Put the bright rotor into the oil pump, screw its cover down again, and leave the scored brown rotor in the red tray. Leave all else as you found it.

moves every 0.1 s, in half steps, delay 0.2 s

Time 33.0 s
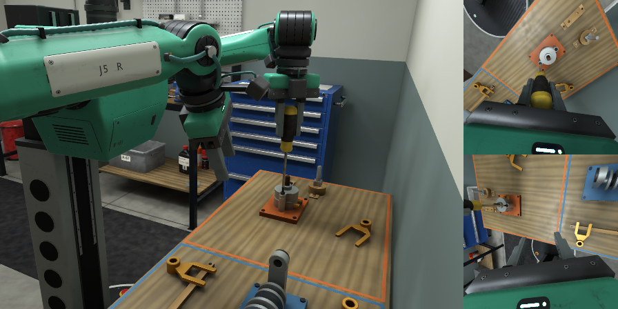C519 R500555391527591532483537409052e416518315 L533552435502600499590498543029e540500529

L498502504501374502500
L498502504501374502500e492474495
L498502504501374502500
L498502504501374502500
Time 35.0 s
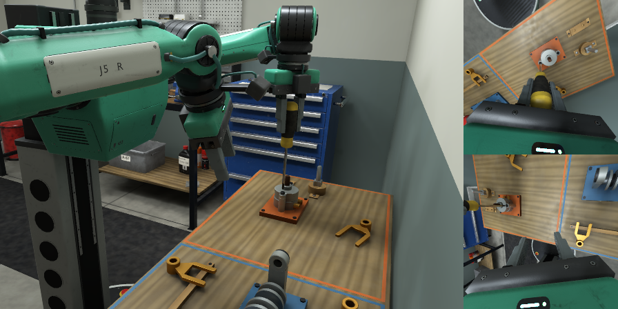C519 R501555391527591532483537409052e415518315 L533550436502600499598499521029e540501529

L498498501500624500500
L499498503500624500500
L498498504499624498500
L498498504500624500500e502514496
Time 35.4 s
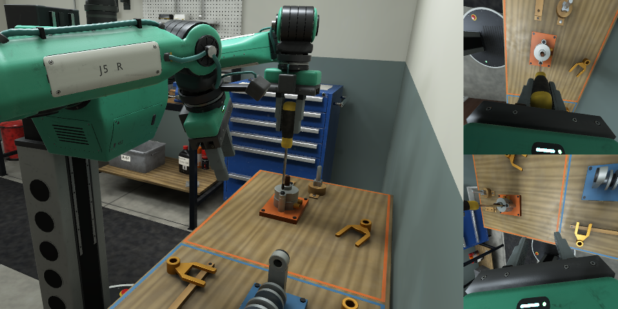C519 R500555391527591532483537409052e415518315 L533549435500600498578499437029e541505528

L498498504500624500500
L497498502500624500500
L497500502499626498500
L499500503499626498500
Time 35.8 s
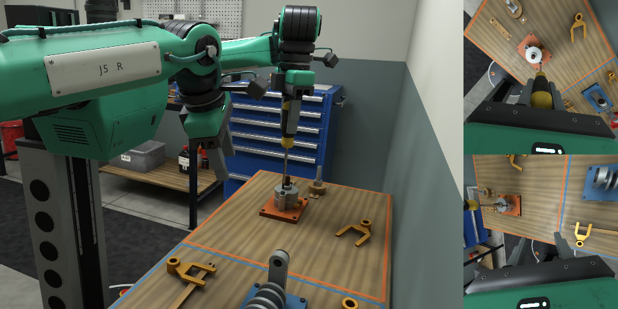C519 R500555391527591532483537409052e415518315 L533550436498600499500499400029e541509528

L498500504499626498500
L498502504502616499500
L499506503502574499500
L499512503500522500500
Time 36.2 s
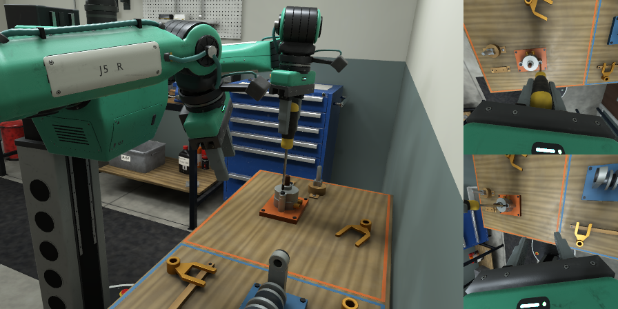C519 R501555391527591532483537409052e415518315 L533550436498600501423499437029e542512526

L499510503500456500500
L497504502498404501500e500492507
L497502502498380501500
L497502502500376500500
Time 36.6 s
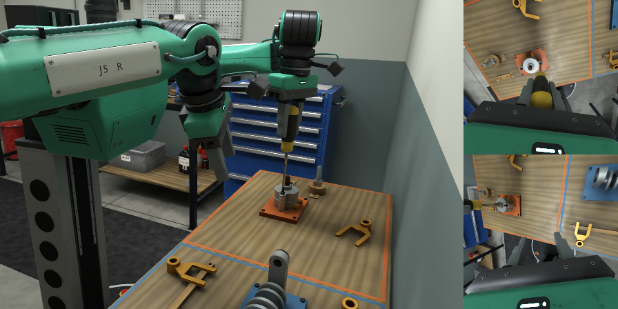C519 R500555391527591532483537409052e416518315 L533552436498600500437499422029e542512527

L498502501501374502500
L499502503499372503500
L499502503499374503500
L499502503498374501500
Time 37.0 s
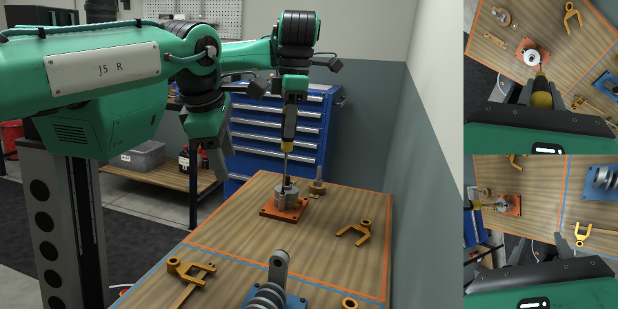C519 R500555391527591532483537409052e415518315 L533552435499600499521499402029e541510528

L499502503500374500500e497480502
L499502503501372502500
L499502503501374502500
L498502504500374500500
